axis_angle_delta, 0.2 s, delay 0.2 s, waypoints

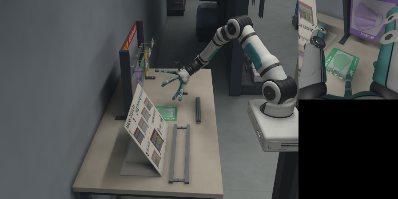R 561 -411 145, 80 33 -49, -13 -71 -69, 158, tips 0 -91 147, 112 -36 129, 53 73 147, -53 73 147, -112 -37 129. Base. Camera 556 1381 1057, 5 -88 -48, -100 -4 -5

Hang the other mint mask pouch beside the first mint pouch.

position: -1.4 0.3 -0.8; rotation: 0.27 0.95 -0.14 17.6; thumb: 0.0 0.1 0.0; index: -0.1 0.0 0.1; middle: 0.0 0.0 0.0; ring: 0.0 -0.1 0.0; little: 0.0 0.0 0.0
base: 0.0 0.1 0.0
